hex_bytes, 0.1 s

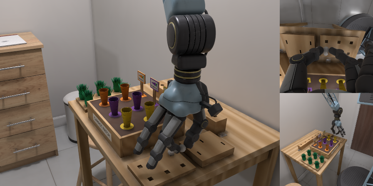R 107 394 552, 1 100 0, -87 1 -50, 14, tips 0 -20 176, 30 112 167, 0 17 178, -30 112 167. Camera 472, 0 42 91, 100 0 0

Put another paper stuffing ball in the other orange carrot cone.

7287F673D800800800FFF800800800800800800800800800800800800
